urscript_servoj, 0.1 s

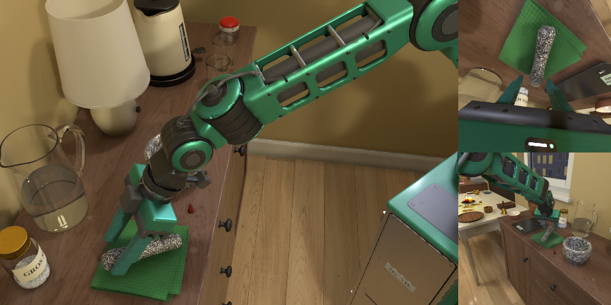R joints -70 44 -2 78 -5 23 -3, 546 756 57, 14 55 -83, -97 25 0, 64. Camera 88 830 762, 56 -40 -73, -59 -81 0
servoj([-1.2283, 0.7699, -0.0385, 1.3590, -0.0848, 0.4097, -0.0537])
rq_move(128)

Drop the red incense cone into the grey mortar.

servoj([-1.2347, 0.6876, -0.0374, 1.4061, -0.0512, 0.4524, -0.0174])
rq_move(138)
